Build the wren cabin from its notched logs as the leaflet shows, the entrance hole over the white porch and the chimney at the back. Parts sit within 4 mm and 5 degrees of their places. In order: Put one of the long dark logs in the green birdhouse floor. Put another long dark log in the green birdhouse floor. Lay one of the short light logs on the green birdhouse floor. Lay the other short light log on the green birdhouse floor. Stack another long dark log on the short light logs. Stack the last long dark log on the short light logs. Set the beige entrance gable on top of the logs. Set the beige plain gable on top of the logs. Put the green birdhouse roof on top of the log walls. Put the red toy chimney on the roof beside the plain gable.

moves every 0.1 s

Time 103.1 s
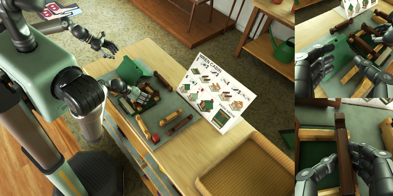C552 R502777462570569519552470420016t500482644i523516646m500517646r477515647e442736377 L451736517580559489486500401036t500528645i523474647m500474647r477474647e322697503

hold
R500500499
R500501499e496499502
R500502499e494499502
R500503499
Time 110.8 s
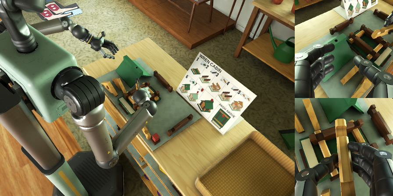C552 R494760457495573568593479529016t500483644i523516645m500517646r477516646e461735348 L451736517580559489486500401036t500528645i523474647m500474647r477474647e322697503

R479496512501482499500e543491495
R480498511501483499500e537491500
R482505509501485499500e528492500
R486513507501488499500e520493498
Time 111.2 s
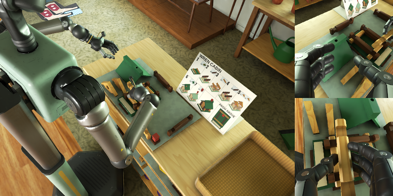C552 R485762461481573565584477550016t500483644i523516645m500517646r477516646e476731347 L451736517580559489486499401036t500528645i523474647m500474647r477474647e322697503

R491518504501492499500e514495496
R496518501e505498496
R499511500501499500500
hold
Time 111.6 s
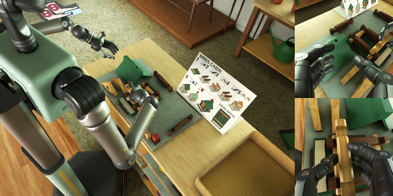C552 R483768463478573565581476554016t500483644i523516645m500517646r477516646e479730346 L451736517580559489486500401036t500528645i523474647m500474647r477474647e322697503

hold
hold
R497500497504500498500
R496501496507499496500
